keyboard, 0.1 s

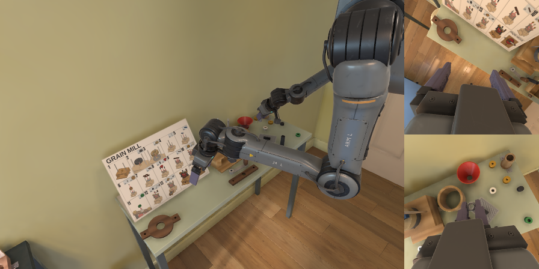R 249 746 1137, -26 81 53, 90 0 43, 18. L -65 658 664, -28 95 16, 48 0 88, 94. Base. Camera 908, -5 59 80, 100 9 0

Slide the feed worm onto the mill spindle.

R> a19 r13 s9 q2 x10
